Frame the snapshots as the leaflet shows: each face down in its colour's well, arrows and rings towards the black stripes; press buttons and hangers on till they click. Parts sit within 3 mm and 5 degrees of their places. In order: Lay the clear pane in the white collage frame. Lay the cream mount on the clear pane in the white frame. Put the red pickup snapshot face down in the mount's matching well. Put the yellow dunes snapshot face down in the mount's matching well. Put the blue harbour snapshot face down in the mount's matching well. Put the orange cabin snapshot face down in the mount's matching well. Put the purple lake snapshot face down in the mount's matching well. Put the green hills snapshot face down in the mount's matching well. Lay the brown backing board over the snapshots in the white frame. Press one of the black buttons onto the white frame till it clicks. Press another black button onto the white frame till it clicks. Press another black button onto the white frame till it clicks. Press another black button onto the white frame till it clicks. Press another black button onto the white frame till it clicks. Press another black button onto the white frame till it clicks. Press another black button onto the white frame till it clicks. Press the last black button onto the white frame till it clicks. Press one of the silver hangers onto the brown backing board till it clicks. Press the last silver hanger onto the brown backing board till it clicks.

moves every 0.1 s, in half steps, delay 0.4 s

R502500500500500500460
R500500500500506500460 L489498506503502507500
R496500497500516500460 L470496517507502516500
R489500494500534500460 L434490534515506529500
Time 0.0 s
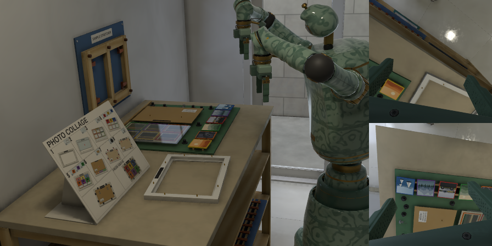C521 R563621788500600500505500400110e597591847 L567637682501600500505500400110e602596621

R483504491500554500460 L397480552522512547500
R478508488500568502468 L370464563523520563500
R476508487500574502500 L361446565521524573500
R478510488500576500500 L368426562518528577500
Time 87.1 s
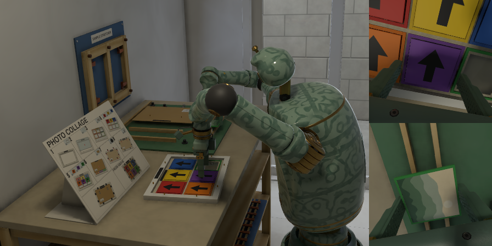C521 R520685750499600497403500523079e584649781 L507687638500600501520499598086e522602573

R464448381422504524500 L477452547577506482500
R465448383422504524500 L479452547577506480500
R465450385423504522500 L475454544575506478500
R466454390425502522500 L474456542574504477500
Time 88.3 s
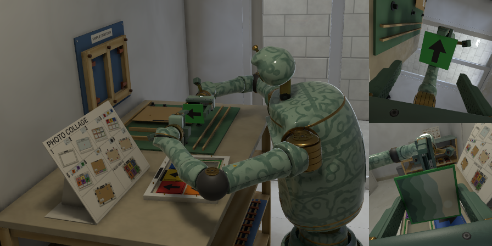C521 R501652687471507405404500529079e577651780 L495653666531509595503400508086e511658551

hold
L502500500
hold
hold
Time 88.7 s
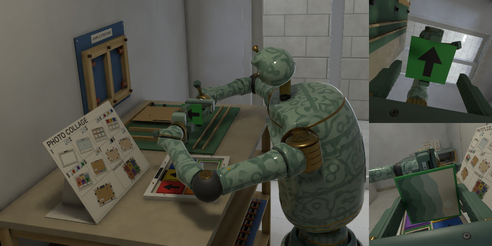C521 R500651684469500405405500531079e575651780 L498651678531500595500400500086e508663559

L504500513500500500504
L510500524
L512500531500502500500
L512500531
L509500528
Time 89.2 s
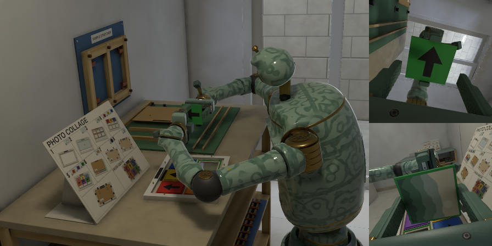C521 R500651684469500405405500531079e575651780 L498651678531500595500400500088e508663559

L510500522498500500500
L506498511
hold
hold
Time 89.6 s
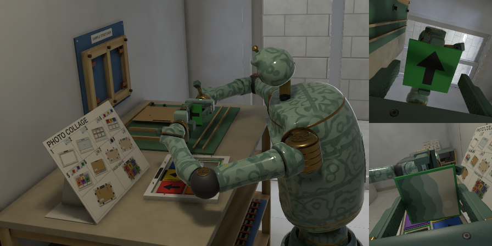C521 R500651684469500405405500531079e575651780 L500652685532500595500400500090e507663564

L502500500
L502500500500500500484
hold
hold
hold
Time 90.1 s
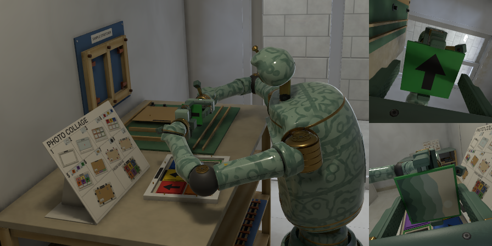C521 R500651684469500405405500531079e575651780 L501652687532500595499400501090e506662567

hold
L500498498500500500493
L500498498500500500504
hold
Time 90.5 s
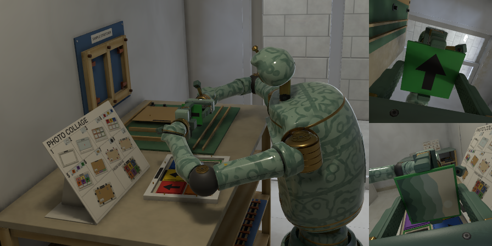C521 R500651684469500405405500531079e575651780 L501652687532500595499400501079e506662567

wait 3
R502500500500500500515
hold
L502500500
R502498500
hold
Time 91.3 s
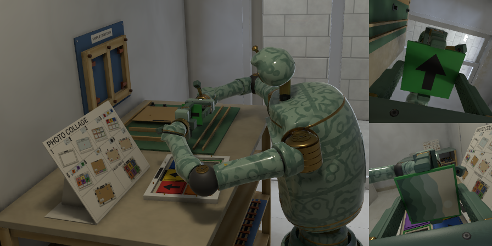C521 R500651684469500405405500531079e575651780 L501652687532500595499400501079e506662567

hold
R504498509
R510498524
R512502555503504493500 L498498489
R507506591512514482500 L493498474
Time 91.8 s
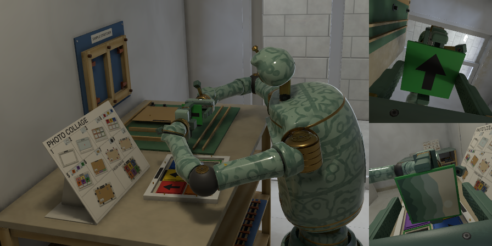C521 R500651684469500405405500531094e575651780 L501652687532500595499400501079e506662567

R496512615520524467500 L497506463487500506500
R483520621529534455500 L508518459461498515500
R475526623533540445500 L518528461439496521500
R472532625535542444500 L523536466428494523500
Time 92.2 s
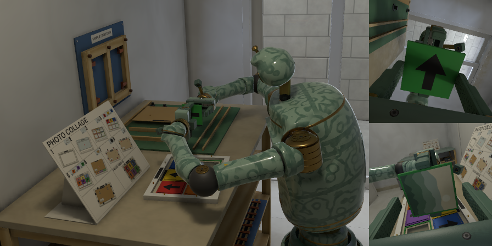C521 R501651690468502405405502532094e581651781 L500652686532500595499400501079e506662566

R471538629537544442500 L526540470423494522500
R473540629537544442500 L526540470423494522500
R475540630537544444500 L525540466423496522500e554350569
R479542630537544444500 L525540464423496522500e559372588
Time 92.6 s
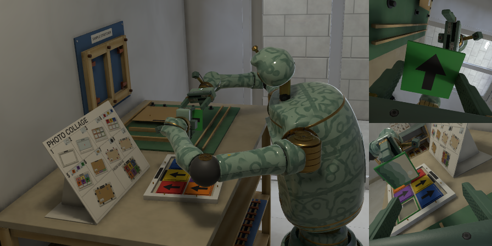C521 R498655715453531417418520554094e593649781 L501656678529526592508404525079e508646559

R482544629537544442500 L525540464421494522500
R484544627537544442500e412484489 L526540462421494520500
R484544625537542442500 L523552466432496518500e539462607
R487544622537540446500 L519576475449498513500e511500590
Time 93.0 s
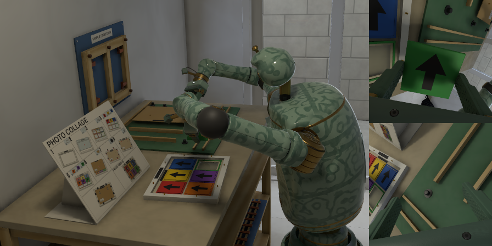C521 R492664743453570447451529582094e586648781 L506665671518575563519434573079e516612567

R490540598533534453500 L513582486468498506500e496518566
R493526568524524468500 L507566493
R499512538516512481500 L504538499
R501502515 L504514501500500500500
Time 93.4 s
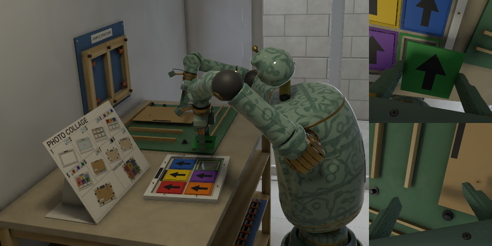C521 R488673770476595480490518598094e569646778 L511675663503599514521485597079e527596589

hold
L502498500
hold
hold
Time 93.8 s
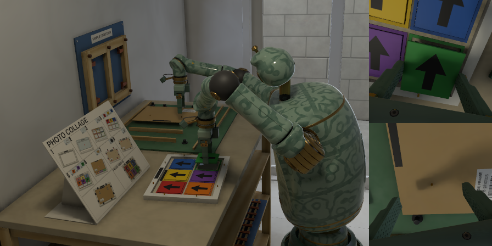C521 R487680786499600499511502599094e556642773 L512689661500600500520500598079e525599598

hold
R498500498
hold
hold
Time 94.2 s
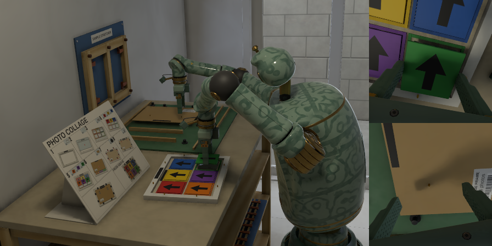C521 R487680787500600500511500599094e556642773 L512689661500600500520500598079e525600598

hold
L502508500
L502518500
L502522500
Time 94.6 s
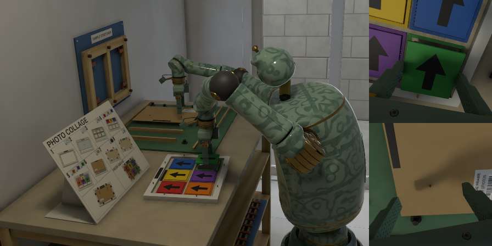C521 R486680786500600500511500599094e555642773 L512689661500600500520500598079e525600598

L502520500500500502500
L502516498
L502512498
hold
hold
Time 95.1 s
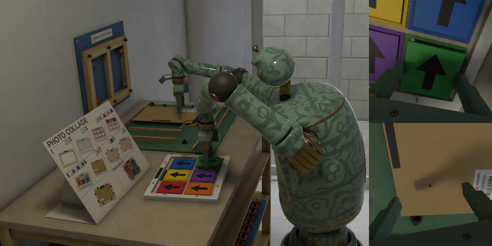C521 R486680786500600500511500599094e555642773 L513692661500600500520500598079e524601599

hold
R502476500500502500460 L500498500500500500510
R502460500500502500460 L500498500500500500507
R500486498500500500460
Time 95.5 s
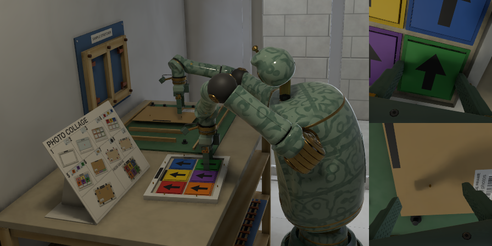C521 R486680786500600500511500599094e555642773 L513695661499600499520501598079e524602600

R500526498500500500470 L502496500
R502530500 L502482500
L501462496
R502498498 L501430482
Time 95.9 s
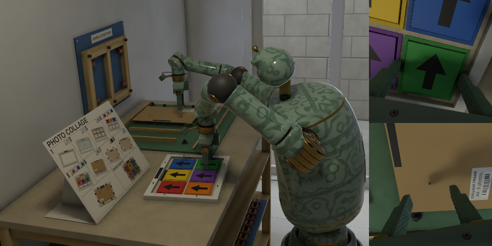C521 R486676787500600500512500599054e555640772 L512695661500600499520501598086e524602600

L501408462500502500500e518464438
L502420425500506500500e501482398
L501446390500510500500e496498371
L498468371500510498500e500510360
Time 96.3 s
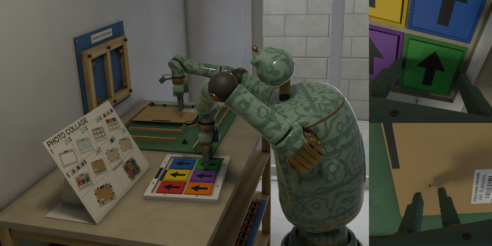C521 R486680787500600500512500599024e556642773 L513691661500600499520501598086e525600599

L501476368498510500500e508520359
L503480368498510500500e514536360
L501484368498510500500e524546364
L499486364498510500500e535556368
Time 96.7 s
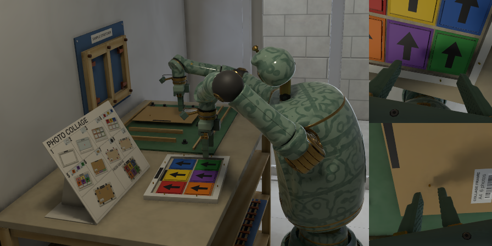C521 R486680786500600500512500599024e555642773 L513675647499600500524500597086e527596579

L501488364498510500500e546564374
L503490366498510500500e556570386
L501490364496512499500e565574396
L501492364496512499500e568580409
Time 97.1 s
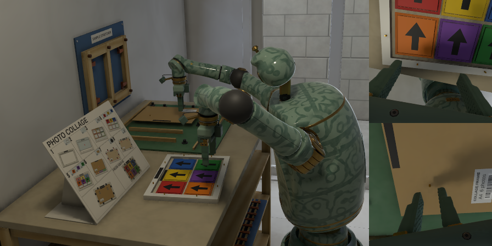C521 R486680786500600500512500599024e555642773 L513670619499600501531499595086e530602549

L501496366498510500500e571580424
L500500370498510500500e571578438
L500504380496508499500e566566453
L503504409496506499500
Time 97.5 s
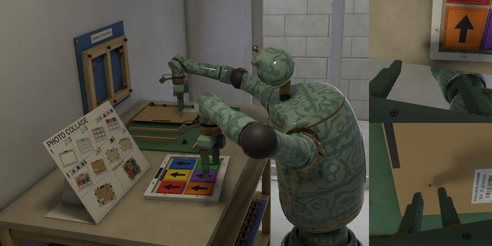C521 R486680786500600500512500599024e555642773 L513668590499600501539499592086e542617523

L503502442496504499500
L501502472
L500502490
hold
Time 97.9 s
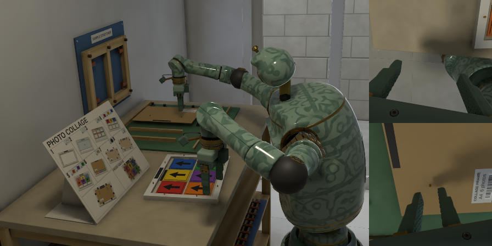C521 R486680786500600500512500599024e555642773 L513667564500600501545499589086e558634510

hold
hold
hold
hold
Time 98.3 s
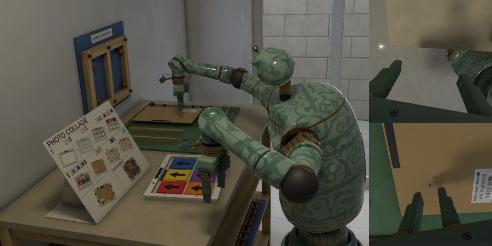C521 R486680786500600500512500599024e555642773 L513668556500600500547500588086e562637508

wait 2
R500514500
R500530500
R500536500
R500534498
R502528498
R502518500
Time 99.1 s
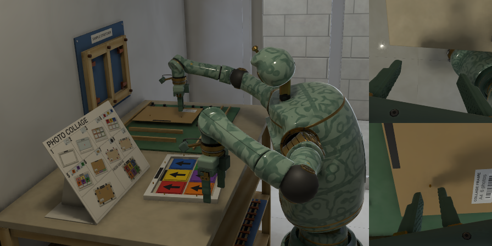C521 R486681786500600500512500599024e556642773 L513668556500600500547500588086e562637508

R500508500
R500502500
hold
hold
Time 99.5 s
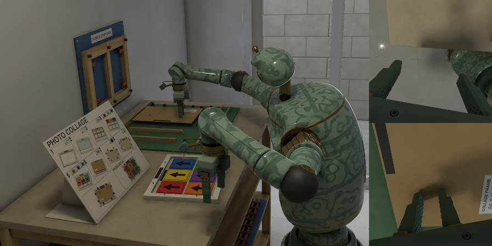C521 R486688786500600500512500599024e556646774 L513668556500600500547500588086e562637508

R502500500500500500476
hold
hold
hold
hold
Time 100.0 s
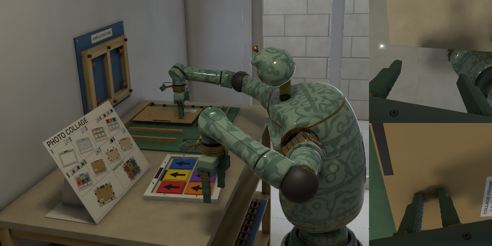C521 R486689786500600500512500599024e557646774 L513668556500600500547500588086e562637508

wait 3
R500496500
R500490500
R500474500
R502454498
R501446482500504502500
R501452453502510502500
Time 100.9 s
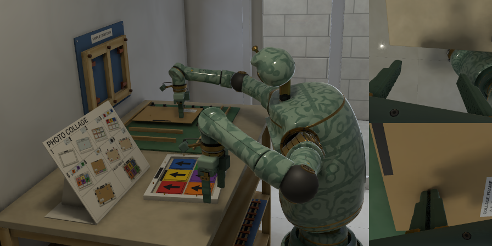C521 R486689786500600500512500599003e557646774 L513668556500600500547500588086e562637508

R500468427502518500500
R499482410500524500500
R500490402498524500500
R501494400498524500500
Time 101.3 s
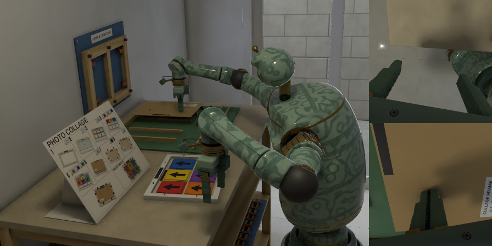C521 R486680784500600499514501599003e556643773 L513668556500600500547500588086e562637508

R501496400500526502500
R499500398500526502500
R501500400500526500500
R501500398498526500500
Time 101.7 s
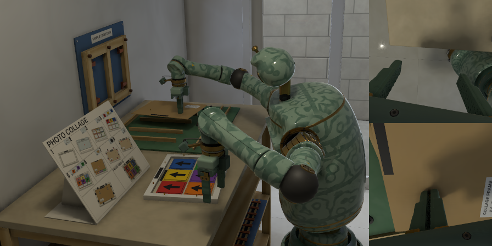C521 R486677765500600500530500595003e556642773 L513668556500600500547500588086e562637508

R501500400498526500500
R501500400500526500500
R501502400500524500500
R501502398500524502500
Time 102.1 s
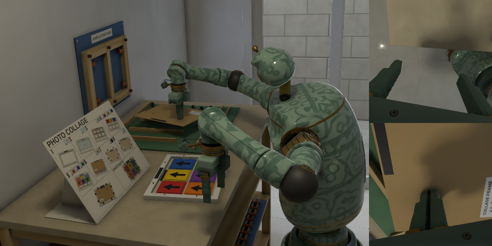C521 R486677743500600500549500587003e551644771 L513668556500600500547500588086e562637508

R501502400500526500500e453496460
R501502400500526500500e451492456
R501502400500526500500e449502450
R500502402500526500500e451500446
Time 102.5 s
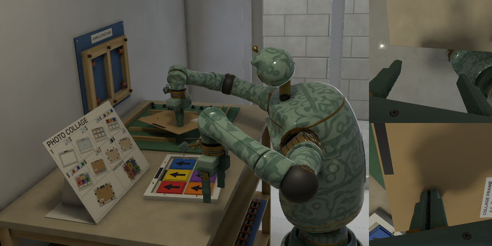C521 R487677722500600500564500577003e542646765 L513668556500600500547500588086e562637508

R500502402500526500500e452500442
R501502400500524502500e453504436
R501504400500524502500e456502433
R501504400500526500500e460494429
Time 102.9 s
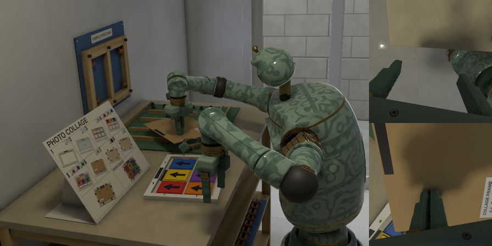C521 R487678700500600500578500563003e531646756 L513668556500600500547500588086e562637508

R503504401500526500500
R500504402500526500500
R500506402500526500500e471498419
R500506402500526500500e475496416
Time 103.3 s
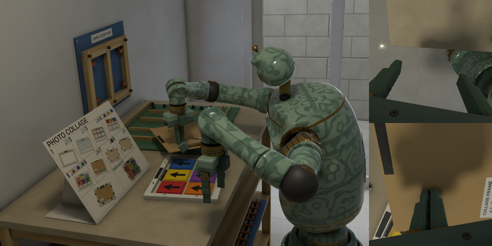C521 R487679679500600500588500547003e521646742 L513668556500600500547500588086e562637508

R502506403500524502500e480502413
R503508401500524502500e486508412
R502510403498524500500e491500411
R499512406498524500500e498494416
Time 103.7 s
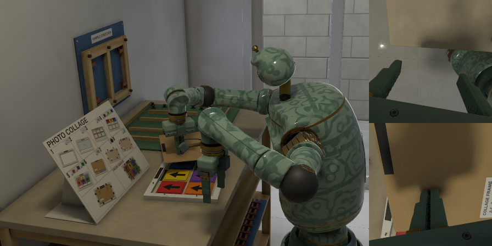C521 R487681658500600501596500529003e514646725 L513668556500600500547500588086e562637508

R500510416500522500500e503498419
R501508431500518500500e505502432
R501506451500514502500
R500504469500508502500
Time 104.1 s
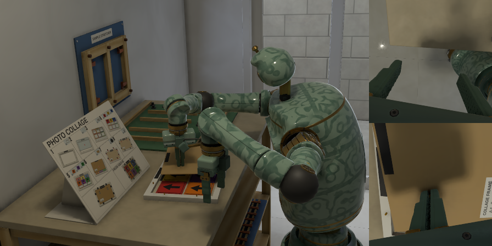C521 R487683637500600500599500511003e511646706 L513668556500600500547500588086e562637508

R499500484500504500500
hold
hold
hold
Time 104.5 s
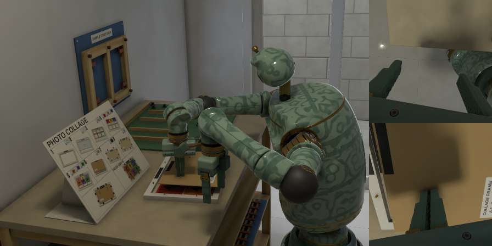C521 R487685623500600500600500498003e511646691 L513668556500600500547500588086e562637508

hold
R495500503502500498500
R487502506
R474508507505498497500
R468512506507498497500
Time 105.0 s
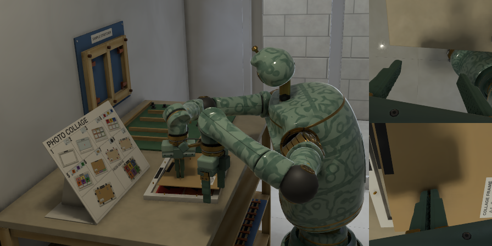C521 R487685622500600500600500497003e512646689 L513668556500600500547500588086e562637508

R479514504
R493514503502500500500
R500508502
hold
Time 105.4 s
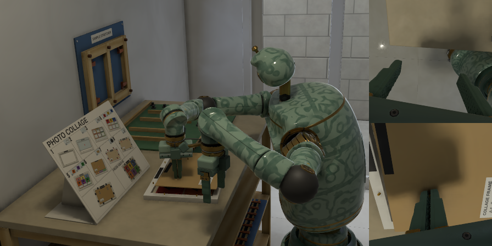C521 R484686623501600501600499498003e512646687 L513668556500600500547500588086e562637508

hold
hold
R504502503503500494500
R506506503503500493500
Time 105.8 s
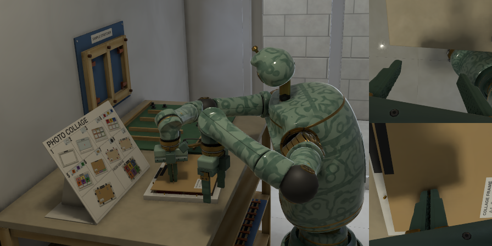C521 R481689623502600503600498498003e512647685 L513668556500600500547500588086e562637508

R506508501503500494500
R504508501
R496506497
R491502494
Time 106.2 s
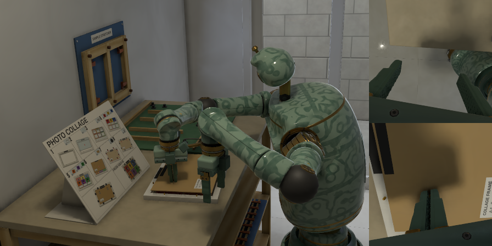C521 R481690623504600504600496498003e513646685 L513668556500600500547500588086e562637508

R494500497498500502500
R498500498495500505500
R502502500493500507500
R502502500495500507500
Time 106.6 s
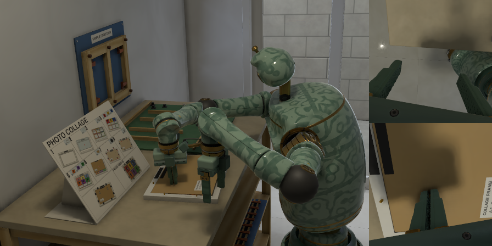C521 R481692623506600505600495498003e513647683 L513668556500600500547500588086e562637508

R502502500495500503500
hold
hold
R500500500500500500518
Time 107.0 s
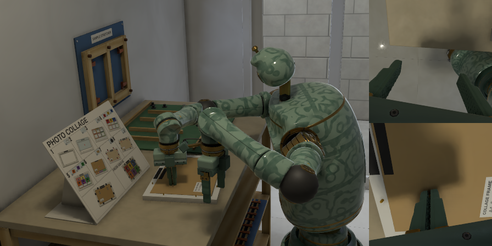C521 R480692623502600501600498498003e512649685 L513668556500600500547500588086e562637508

hold
hold
hold
hold
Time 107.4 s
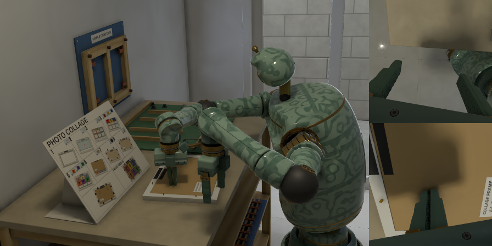C521 R480693623501600500600499498004e512650687 L513668556500600500547500588086e562637508

hold
R502498500
R502484500
R501466506500498500500
R503446529500488500500
R507436558500474500500
R511448590500462500500
